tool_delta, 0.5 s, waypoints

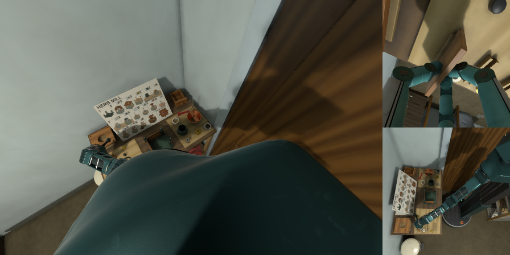R -547 818 184, -14 98 -10, 57 0 -82, 3, tips 0 -15 153, 6 4 149, -6 3 150. Base. Camera 1686, 0 89 45, 100 0 0

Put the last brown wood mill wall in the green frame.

R533509443504500519516t500529481i480484482m522483481 B500500500
